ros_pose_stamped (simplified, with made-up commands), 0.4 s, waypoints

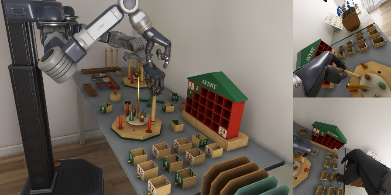R 483 -451 372, 0 0 -100, 100 0 0, 22, tips 15 21 124, 15 73 126, 7 43 74, -10 40 66, -21 39 59. L 510 -281 198, 4 -1 -100, -62 79 -3, 7, tips 15 -36 124, 23 -53 125, 7 -61 125, -10 -43 56, -22 -42 51. Base. Camera 293 -1262 568, 17 91 -37, 98 -17 4
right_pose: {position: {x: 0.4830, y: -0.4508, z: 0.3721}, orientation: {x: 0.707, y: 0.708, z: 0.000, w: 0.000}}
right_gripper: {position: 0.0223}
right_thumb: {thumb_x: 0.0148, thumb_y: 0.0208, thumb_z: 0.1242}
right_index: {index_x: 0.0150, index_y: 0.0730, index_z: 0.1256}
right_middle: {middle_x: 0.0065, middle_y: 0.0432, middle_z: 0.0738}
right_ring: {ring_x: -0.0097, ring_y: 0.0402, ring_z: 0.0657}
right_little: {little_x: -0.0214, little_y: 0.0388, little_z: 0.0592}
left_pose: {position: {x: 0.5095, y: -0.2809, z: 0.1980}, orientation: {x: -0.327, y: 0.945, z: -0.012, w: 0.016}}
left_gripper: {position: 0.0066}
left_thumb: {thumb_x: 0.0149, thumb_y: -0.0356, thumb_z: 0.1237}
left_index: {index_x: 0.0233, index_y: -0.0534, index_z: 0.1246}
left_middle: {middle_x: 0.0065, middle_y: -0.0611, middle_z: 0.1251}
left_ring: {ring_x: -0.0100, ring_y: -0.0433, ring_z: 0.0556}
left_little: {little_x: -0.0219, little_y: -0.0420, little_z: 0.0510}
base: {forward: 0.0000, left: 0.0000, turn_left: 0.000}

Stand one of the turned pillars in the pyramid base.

right_gripper: {position: 0.0225}
right_thumb: {thumb_x: 0.0149, thumb_y: 0.0209, thumb_z: 0.1242}
right_index: {index_x: 0.0155, index_y: 0.0729, index_z: 0.1248}
right_middle: {middle_x: 0.0065, middle_y: 0.0433, middle_z: 0.0740}
right_ring: {ring_x: -0.0098, ring_y: 0.0402, ring_z: 0.0654}
right_little: {little_x: -0.0212, little_y: 0.0388, little_z: 0.0593}
left_pose: {position: {x: 0.5093, y: -0.2791, z: 0.1876}, orientation: {x: -0.327, y: 0.945, z: -0.012, w: 0.016}}
left_gripper: {position: 0.0000}
left_thumb: {thumb_x: 0.0139, thumb_y: -0.0521, thumb_z: 0.1177}
left_index: {index_x: 0.0226, index_y: -0.0515, index_z: 0.1239}
left_middle: {middle_x: 0.0055, middle_y: -0.0472, middle_z: 0.1182}
left_ring: {ring_x: -0.0101, ring_y: -0.0435, ring_z: 0.0554}
left_little: {little_x: -0.0213, little_y: -0.0412, little_z: 0.0513}
